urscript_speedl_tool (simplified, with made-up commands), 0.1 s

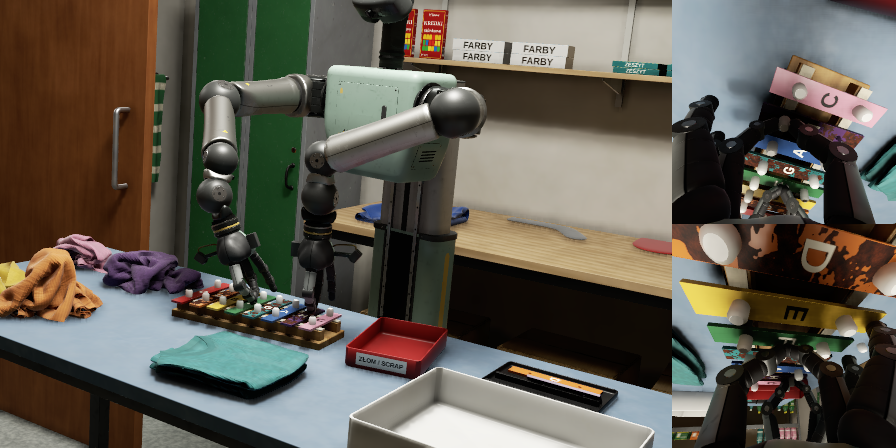R -140 520 1776, 41 91 -10, 23 1 97, 0, tips 0 -5 141, 23 92 137, 0 4 144, -23 78 145. L -10 518 1752, 1 100 4, -23 4 -97, 7, tips 0 14 144, 23 -79 145, 0 -11 146, -23 -80 145. Base. Camera 1380, 1 19 98, 100 -8 0

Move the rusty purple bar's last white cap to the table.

right: speedl(in_tool([0.000, 0.000, 0.000, 0.00, 0.00, 0.00]), a=5)
right: rq_move(255)
right: set_thumb([0.000, 0.000, 0.000])
right: set_index([0.000, 0.000, 0.000])
right: set_middle([0.000, 0.000, 0.000])
right: set_ring([0.000, 0.000, 0.000])
left: speedl(in_tool([0.001, 0.000, -0.023, 0.00, 0.00, 0.00]), a=5)
left: rq_move(255)
left: set_thumb([0.000, 0.000, 0.000])
left: set_index([0.000, 0.016, 0.011])
left: set_middle([0.000, 0.000, 0.000])
left: set_ring([0.000, 0.000, 0.000])
set_base([0.000, 0.000, 0.00])
